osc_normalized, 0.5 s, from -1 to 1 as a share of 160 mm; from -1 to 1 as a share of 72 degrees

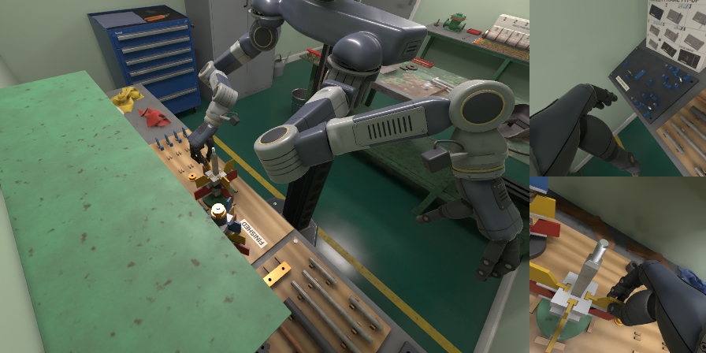R 414 -24 165, 1 14 -99, 99 12 2, 0, tips 15 38 125, 25 53 126, 6 54 125, -10 43 56, -22 42 51. L 179 620 423, 0 0 -100, 2 -100 0, 96, tips 15 12 123, 21 -106 124, 4 -106 125, -13 -107 122, -28 -104 102. Base. Camera 584 617 791, -38 -56 -74, -86 50 7

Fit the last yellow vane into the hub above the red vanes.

[0.014, -0.018, 0.114, 0.006, 0.001, -0.008, 0.78, -0.019, -0.114, 0.027, 0.014, 0.080, 0.015, 0.001, 0.066, 0.015, 0.000, 0.000, 0.000, 0.000, 0.000, 0.000, 0.000, 0.000, 0.000, 0.000, 0.000, 0.000, -1.00, 0.000, 0.000, 0.000, 0.000, 0.000, 0.000, 0.000, 0.000, 0.000, 0.000, 0.000, 0.000, 0.000, 0.000, 0.000, 0.000, 0.000, 0.000]
